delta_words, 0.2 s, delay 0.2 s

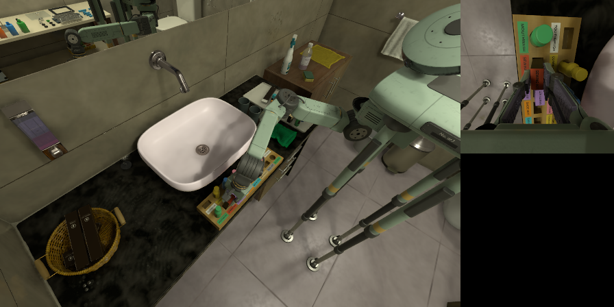R 57 786 383, -18 98 1, -74 -14 66, 20. Base. Camera 864, 6 78 62, 100 -7 0

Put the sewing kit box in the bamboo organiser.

R left 10 down 14 away 1 tipright 10 close 4 B500500500
